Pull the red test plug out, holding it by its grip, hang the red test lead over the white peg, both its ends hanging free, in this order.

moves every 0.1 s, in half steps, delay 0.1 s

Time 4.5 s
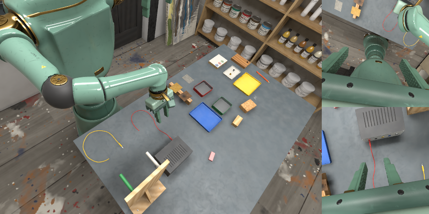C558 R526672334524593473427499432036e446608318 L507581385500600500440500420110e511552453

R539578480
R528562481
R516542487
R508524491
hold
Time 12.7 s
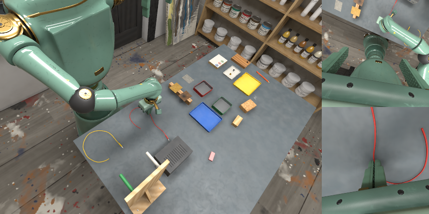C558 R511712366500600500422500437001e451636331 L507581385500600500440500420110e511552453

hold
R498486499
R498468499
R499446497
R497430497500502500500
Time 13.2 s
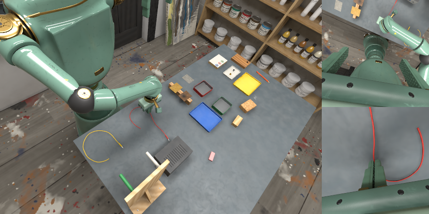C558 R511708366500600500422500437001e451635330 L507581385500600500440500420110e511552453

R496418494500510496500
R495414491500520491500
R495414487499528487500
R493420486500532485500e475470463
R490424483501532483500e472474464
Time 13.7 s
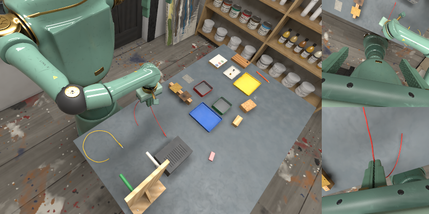C558 R510686364508600499414506450001e449623322 L507581385500600500440500420110e511552453

R489426480501532483500e471472466
R489424476499534482500e472468468
R486426472498534484500e472470470
R486428468498534484500
R485430465500532485500
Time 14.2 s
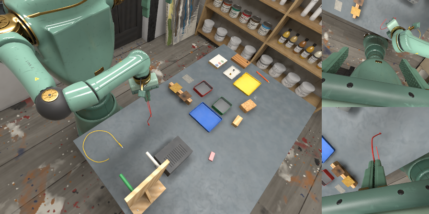C558 R507667357523597494405521477001e441616313 L507581385500600500440500420110e511552453

R482434462500532485500
R480436456499532482500
R479440454499534482500
R480444450500534485500
R478448445500534485500
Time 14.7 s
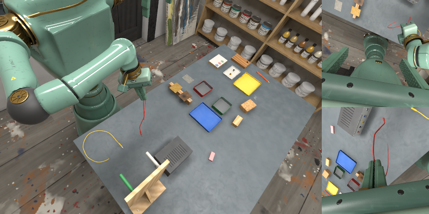C558 R502651346535593486407536506001e431608305 L507581384500600500440500420110e511552453

R478450440498532484500
R479456438498532484500
R480460437499534482500
R480464435499534482500
R483468429498532484500e457502484
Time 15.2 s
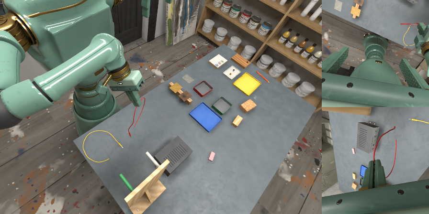C558 R497639330543586474419550532001e419603299 L507581385500600500440500420110e511552453

R486472426498532484500
R489478425498534484500e462496488
R493480425499534482500e465486491
R498484425499532482500e472494494
R507488429499526487500e482496496
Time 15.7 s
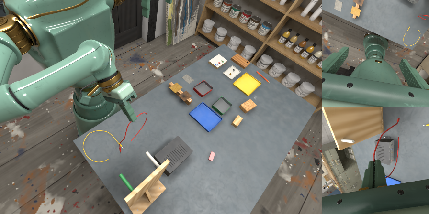C558 R495633310546579460441561553001e409602296 L507581385500600500440500420110e511552452

R514494438500520491500e494492499
R518498453e499488502
R519498467499504497500e502496501
R512498483
hold
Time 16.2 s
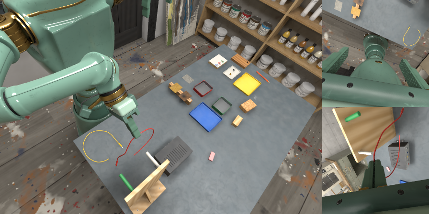C558 R499632297545577455452564560001e407600296 L507581385500600500440500420110e511551453

hold
hold
hold
R499500502
hold
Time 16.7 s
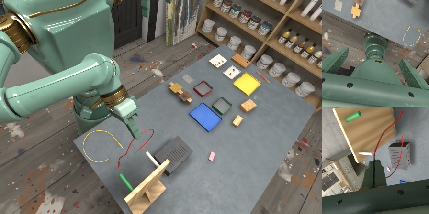C558 R499631297545577455452564560001e407601296 L507581385500600500440500420110e511552453

R499500502
R498500504
hold
hold
hold
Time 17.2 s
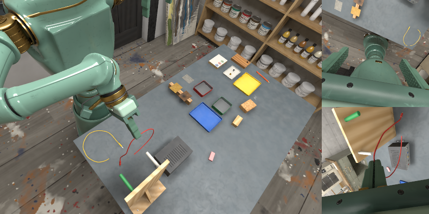C558 R499632298545577455452564560001e407601296 L507581385500600500440500420110e511552453

hold
hold
hold
R509500495
R518500488
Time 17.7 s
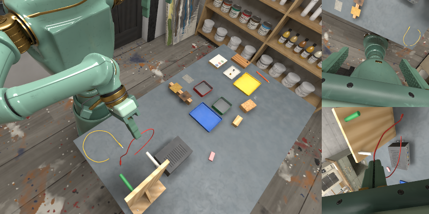C558 R499632297545577455452564560001e407601296 L507581385500600500440500420110e511552453

R531502479
R540502474500498500500
R548504469
R550504465
R544510469
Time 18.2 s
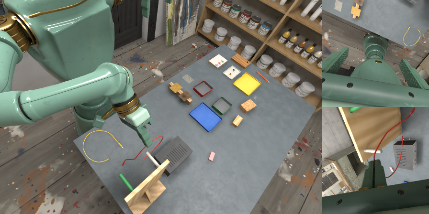C558 R509633291545577455451564560001e413602297 L507581385501600500440500420110e511552453

R535516476
R524522484
R515524491
R506522496
R501518498
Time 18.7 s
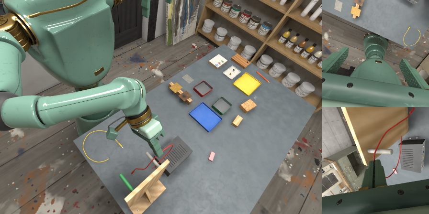C558 R516638286546577455451564560001e420605300 L507581385500600500440500420110e511552453

R500510500
hold
hold
hold
hold
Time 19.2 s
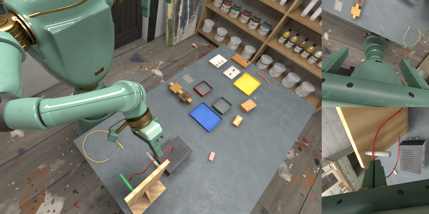C558 R516640286546577455451564559001e420607299 L507581385500600500440500420110e511552453

hold
hold
hold
hold
hold
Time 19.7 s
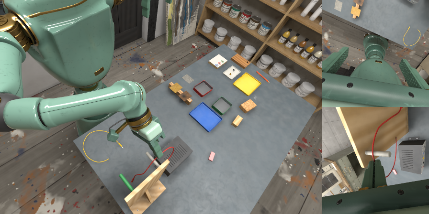C558 R516640286546577455451564559001e420607299 L507581385500600500440500420110e511552453

hold
hold
R500500500500500500513
hold
hold
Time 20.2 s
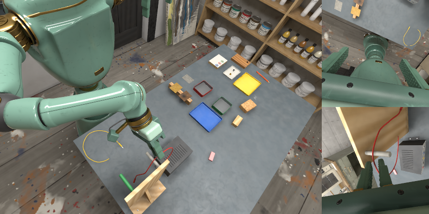C558 R516640286546577455451564559014e420607299 L507581385500600500440500420110e511552453

hold
R497498501
R494492504
R490484509
R485474515
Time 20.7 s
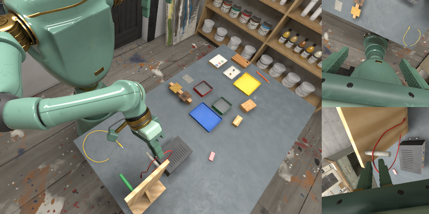C558 R516639286546577455451564559014e420607299 L507581384500600500440500420110e511552453

R480464522500500500535
R472452529
R468444534500500500540
R464440537500500500534
R464438537500500500533
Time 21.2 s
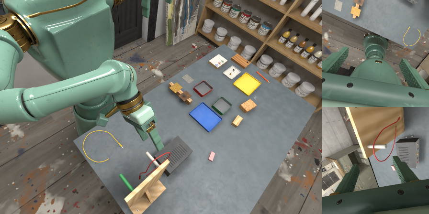C558 R509628293546576455451564559083e416601298 L507581385500600500440500420110e511552453

R467444531
R471452527500500500505
R480464522
R487476516
R492486508
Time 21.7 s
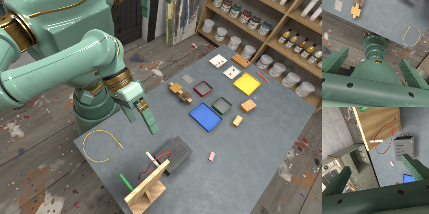C558 R502616300547576455452565559110e411593298 L507581385500600500440500420110e511552453

R497494503
hold
hold
hold
hold
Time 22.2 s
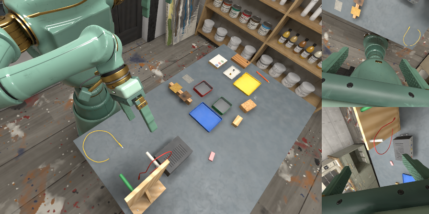C558 R501615300546576455451564559110e411591298 L507581385500600500440500420110e511552453

hold
hold
hold
hold
hold
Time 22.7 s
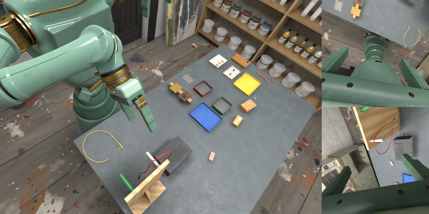C558 R501615300546576455451564559110e411591298 L507581385500600500440500420110e511552453

hold
hold
hold
hold
hold
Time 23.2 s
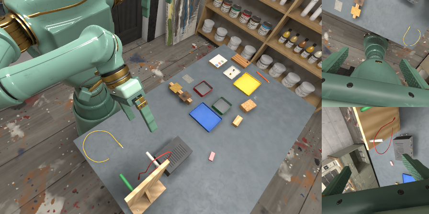C558 R501615300546576455451564559110e411591299 L507581385500600500440500420110e511552453

hold
hold
hold
hold
hold
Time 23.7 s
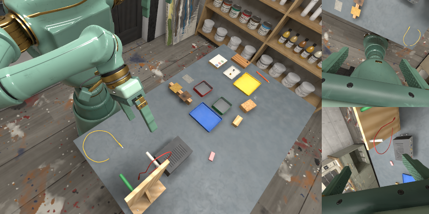C558 R501615300546576455451564559110e411591299 L507581385500600500440500420110e511552453

done
